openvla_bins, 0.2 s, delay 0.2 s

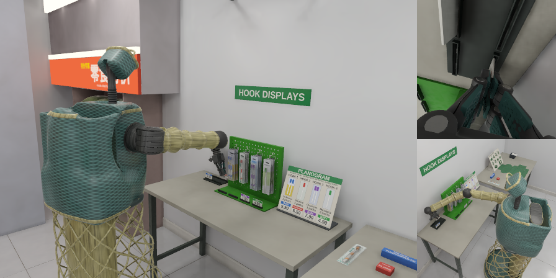R 108 259 2317, 28 95 -11, 73 -14 67, 2. Base. Camera 798, 2 -98 -21

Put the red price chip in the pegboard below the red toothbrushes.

113 123 90 128 128 128 0 128 128 128
